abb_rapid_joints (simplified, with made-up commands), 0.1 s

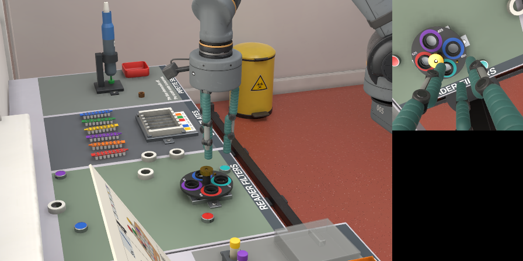R joints -26 56 26 116 -11 43 121, 485 -100 86, 1 0 -100, 29 -96 0, 37. Torso joints 666. Camera 824 927 643, -25 -86 -43, -96 28 0
MoveAbsJ [-25.7,56.5,26.2,116.5,-10.8,42.9,120.9], v10, fine, tool0;
g_MoveTo 37.1;
Set_torso [666.1];

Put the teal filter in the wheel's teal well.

MoveAbsJ [-21.1,56.4,25.0,120.5,-11.0,40.0,98.8], v300, fine, tool0;
g_MoveTo 38.0;
